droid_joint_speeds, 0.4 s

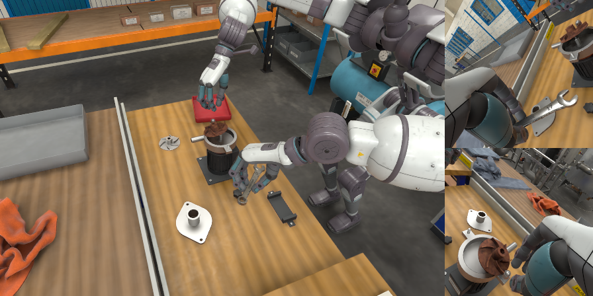R joints 140 46 -106 109 75 -51 48, 776 -87 942, -2 8 -100, 92 40 1, 13, tips 21 42 152, 31 74 155, 6 77 155. L joints 132 64 -98 101 91 -44 -10, 817 300 942, 21 3 -98, -70 70 -13, 10, tips 22 -43 153, 30 -73 154, 6 -74 154. Torso joints 320. Base. Camera 1071 723 1528, -27 -68 -68, -93 36 2

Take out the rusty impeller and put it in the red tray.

[-0.15, -0.14, 0.13, -0.33, 0.50, 0.08, -0.33, 0.66, 0.000, 0.000, 0.000, -0.002, 0.010, -0.002, 0.002, 0.005, -0.002, 0.00, 0.00, 0.00, 0.00, 0.00, 0.00, 0.00, 1.00, 0.000, 0.000, 0.000, 0.000, 0.000, 0.000, 0.000, 0.000, 0.000, 0.000, 0.000, 0.000, 0.000]
